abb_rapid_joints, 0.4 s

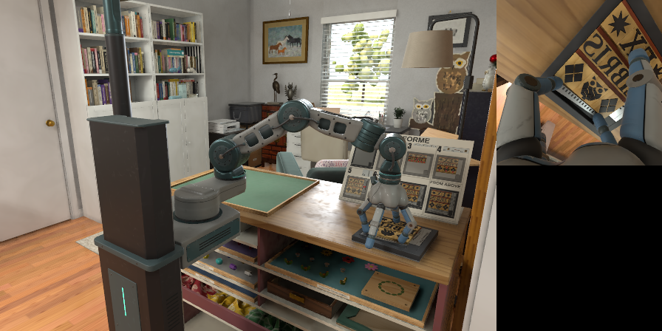R joints 1 76 52 61 1 67 17, 340 -494 38, -1 0 -100, -8 -100 0, 84, tips 0 -52 157, 111 0 148, 0 51 157, -111 0 148. Torso joints 591. Base. Camera -655 -725 500, 78 57 -26, 59 -81 -1
MoveAbsJ [0.5,76.0,51.6,61.1,1.2,67.3,17.1], vmax, fine, tool0;
g_MoveTo 84.1;
Set_thumb [0.0,-51.8,157.2];
Set_index [111.1,0.0,148.2];
Set_middle [0.0,51.2,157.0];
Set_ring [-111.1,0.0,148.5];
Set_torso [591.1];
Set_base [0.0,0.0,0.0];

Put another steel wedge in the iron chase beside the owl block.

MoveAbsJ [0.7,75.8,51.4,61.0,1.2,67.7,17.2], vmax, fine, tool0;
g_MoveTo 72.4;
Set_thumb [0.0,-45.4,157.2];
Set_index [112.1,0.0,147.7];
Set_middle [0.0,46.4,156.9];
Set_ring [-111.5,0.0,148.0];
